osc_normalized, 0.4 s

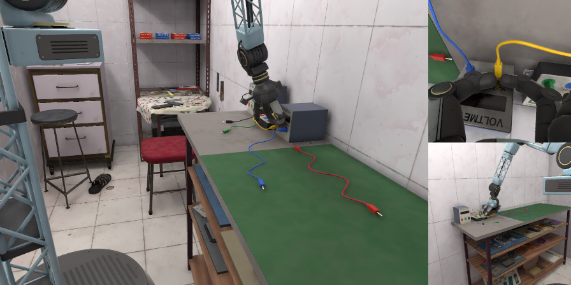R 754 -242 897, 29 -27 -92, 42 90 -13, 4, tips 0 -17 159, 30 125 156, 0 10 160, -30 126 155. Camera -100 -922 1242, 58 72 -37, 78 -62 2

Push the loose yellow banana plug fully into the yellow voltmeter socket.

[0.006, -0.003, -0.004, 0.000, 0.000, 0.000, 1.00, 0.000, 0.000, 0.000, 0.000, 0.000, 0.000, 0.000, 0.000, 0.000, 0.000, 0.000, 0.000]
